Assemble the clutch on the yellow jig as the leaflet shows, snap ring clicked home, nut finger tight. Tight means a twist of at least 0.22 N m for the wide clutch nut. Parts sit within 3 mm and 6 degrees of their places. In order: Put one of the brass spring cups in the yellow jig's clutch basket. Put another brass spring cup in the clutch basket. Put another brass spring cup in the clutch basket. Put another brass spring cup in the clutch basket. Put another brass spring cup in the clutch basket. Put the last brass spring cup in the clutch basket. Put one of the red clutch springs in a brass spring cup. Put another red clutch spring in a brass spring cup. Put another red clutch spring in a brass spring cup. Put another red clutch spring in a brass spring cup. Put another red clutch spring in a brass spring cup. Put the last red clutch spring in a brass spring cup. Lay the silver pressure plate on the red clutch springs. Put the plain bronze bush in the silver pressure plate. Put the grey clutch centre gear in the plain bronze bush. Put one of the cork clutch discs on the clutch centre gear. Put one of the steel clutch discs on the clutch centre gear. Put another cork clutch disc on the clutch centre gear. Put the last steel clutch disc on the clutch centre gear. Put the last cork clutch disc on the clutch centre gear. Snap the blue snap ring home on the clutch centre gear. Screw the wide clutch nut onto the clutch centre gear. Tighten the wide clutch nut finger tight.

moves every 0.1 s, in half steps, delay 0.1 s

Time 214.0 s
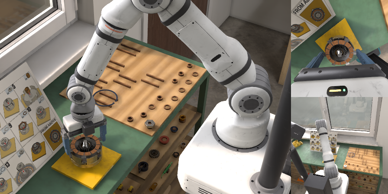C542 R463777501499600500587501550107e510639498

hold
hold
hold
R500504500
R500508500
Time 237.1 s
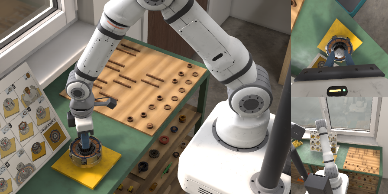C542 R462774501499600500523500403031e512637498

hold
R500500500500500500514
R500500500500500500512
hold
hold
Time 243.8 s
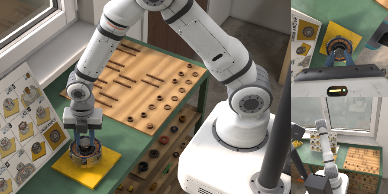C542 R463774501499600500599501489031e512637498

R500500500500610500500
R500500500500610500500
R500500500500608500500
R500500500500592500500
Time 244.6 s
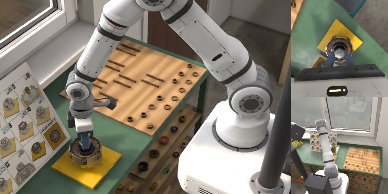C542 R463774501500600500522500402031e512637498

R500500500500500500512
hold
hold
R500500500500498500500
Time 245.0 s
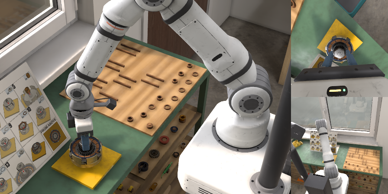C542 R462774501500600500522500402043e512637498

R500500500500464500500
R501500498500420500500
R501500498500394500500
R500498500500390500500
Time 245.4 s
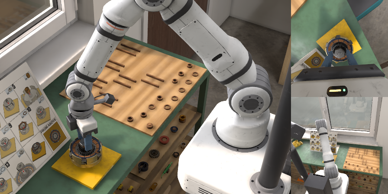C542 R463774501500600500557501418043e512637498

R500498500500390500500
R502500501500390500500
R503500500498388499500
R500500500498388499500
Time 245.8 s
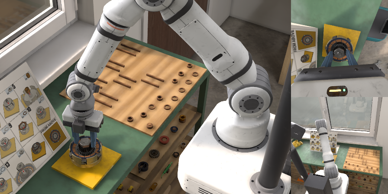C542 R463774501499600501599501485043e512637498

R500500500500390500500
R500500500500390500500
R502498501500388500500
R502498501500388500500
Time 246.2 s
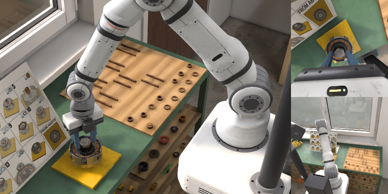C542 R463774501499600500579500562043e512637498

R500500500500390500500
R500500500500390500500
R500500500500390500500
R500500500500390500500
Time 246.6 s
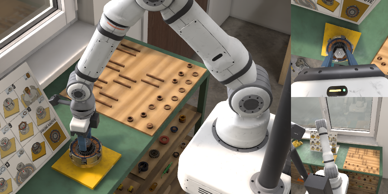C542 R463774501499600500509500600043e512637498

R500500500500388500500
R499500502500388500500
R500498503500390500500
R500498500500390500500
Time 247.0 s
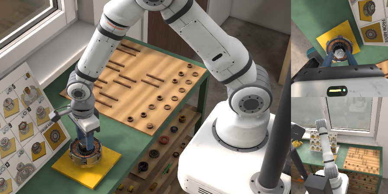C542 R463774501499600500433499574043e512637498

R500500500500390500500
R500500500500388500500
R500500500500388500500
R498500499500390500500
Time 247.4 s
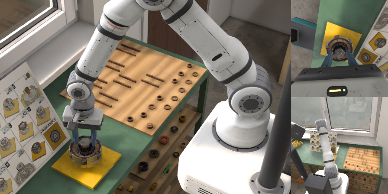C542 R463774501499600500401499512043e512637498

R498500499500406500500
R500500500500428500500
R500500500500448500500
R500500500500462500500
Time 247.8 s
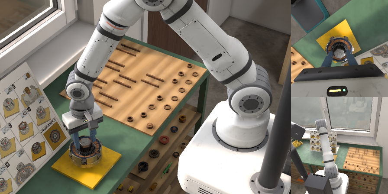C542 R463774501499600500418499443043e512637498

R500500500500480500500
hold
hold
R500498500499500502480
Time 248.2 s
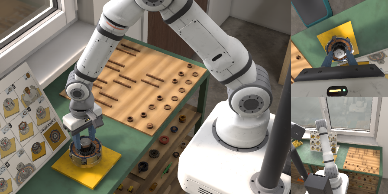C542 R463774501499600500426500432043e512638498

hold
hold
R500500500
hold
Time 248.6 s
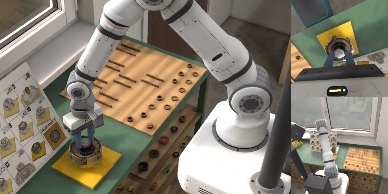C542 R463774501499600499426499432032e512637498

hold
R500500500500516500500
R500500500500558500500
R500500500500592500500
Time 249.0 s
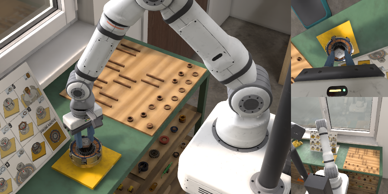C542 R463774501499600499420499440031e512637498

R500500500501606498500
R500500500501608498500
R500500500500610500500
R500500500500610500500
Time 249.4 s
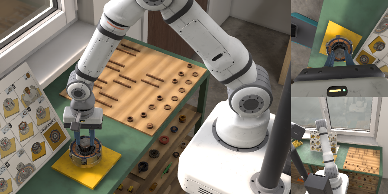C542 R463774501499600500401499513031e512637498

R501500498500610500490
R501500498500608500500
R501500498500608500500
R501500498500610500500
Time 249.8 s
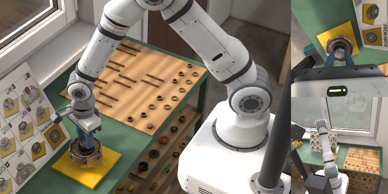C542 R463774501499600500433499574031e512637498

R500500500500610500500
R500500500500610500500
R500500500500610500500
R500500500500608500500
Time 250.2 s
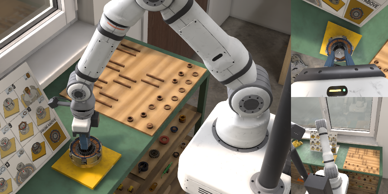C542 R463774501499600501517500599031e512637498

R498500499500608500500
R500500500500610500500
R500500500500610500500
R500500500500608500500
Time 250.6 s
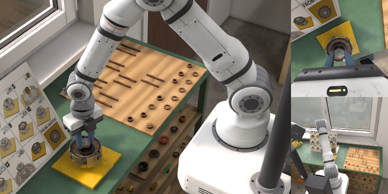C542 R463774501499600501577500564031e512637498

R500500500500608500500
R500500500500610500500
R500500500500610500500
R500500500500610500500
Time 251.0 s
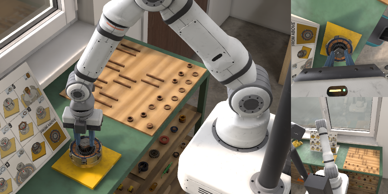C542 R463775501500600500598500479031e512637498

R500500500500608500500
R500500500500608500500
R500500500500610500500
R500500500500594500500
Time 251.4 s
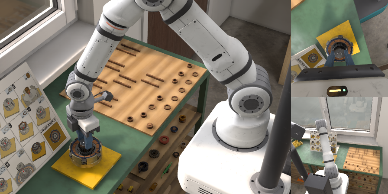C542 R463775501500600500553500415031e512638498

R500500500500552500500
hold
hold
R500500500500500500515
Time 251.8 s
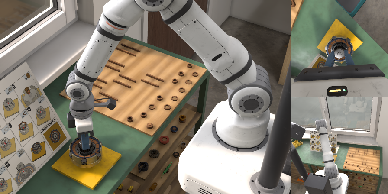C542 R463775501499600500523500403031e512638498

R500500500500500500512
hold
hold
R500500500500496500500
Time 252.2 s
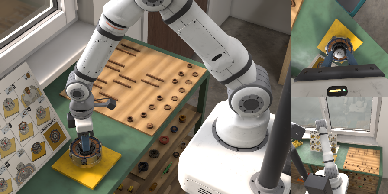C542 R462775501499600500523500403043e512638498

R500500500500462500500
R500500500500420500500
R501498498500396500500
R501498498500390500500
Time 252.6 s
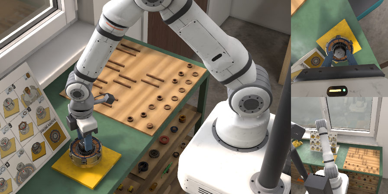C542 R462775501500600500558500418043e512638498

R503500500500390500500
R502500501500390500500
R500500500500388500500
R500500500500388500500
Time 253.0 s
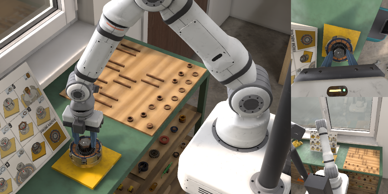C542 R463775501499600500599501486043e512638498

R500500500500390500500
R502500501500390500500
R502498501500388500500
R500498500500388500500
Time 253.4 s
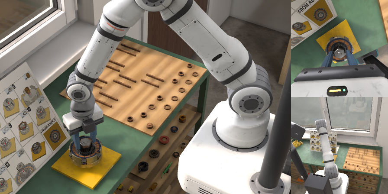C542 R463775501499600501578500563043e512637498

R500500500500390500500
R500500500500390500500
R502500501500390500500
R502498501500390500500
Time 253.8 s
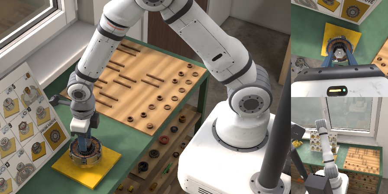C542 R463775501499600500518500598043e512637498

R500500500500390500500
R500500500500388500500
R499500502500388500500
R499498502500390500500
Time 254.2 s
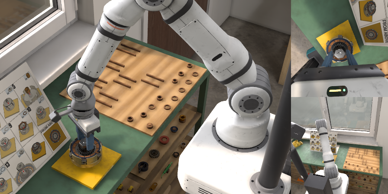C542 R463775501499600500432499574043e512637498

R500500500500390500500
R500500500502388501500
R498500499502388501500
R498498499500390500500
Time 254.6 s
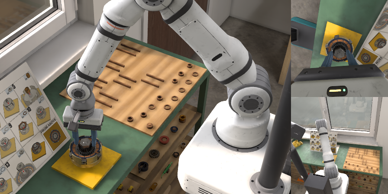C542 R463775501499600500401499511043e512637498

R500500500500406500500
R500500500500428500500
R500500500500448500500
R500500500500464500500
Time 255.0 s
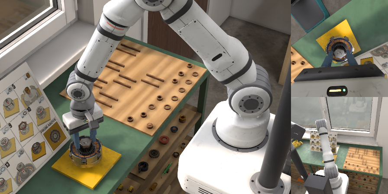C542 R463775501499600500416499446043e512638498

R500500500500480500500
R500500500500492500500
hold
hold
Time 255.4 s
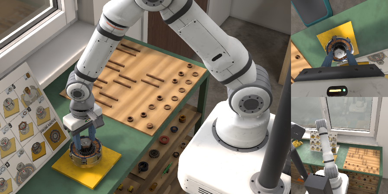C542 R462775501499600500427499431043e512638498

R500498500500500500480
hold
hold
hold
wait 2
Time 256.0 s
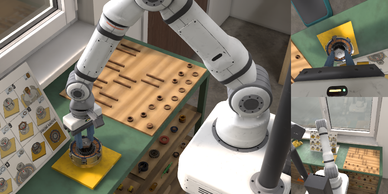C542 R463775501499600500427499431031e512638498

R500500500500518500500
R500500500500558500500
R500500500500594500500
R500500500500608500500
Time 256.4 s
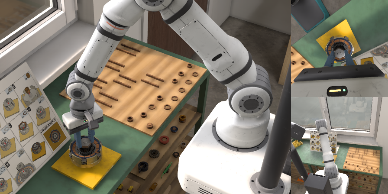C542 R463775501499600500411499454031e512638498

R501500498500608500500
R501500498500608500500
R501500498500610500500
R501500498500610500500
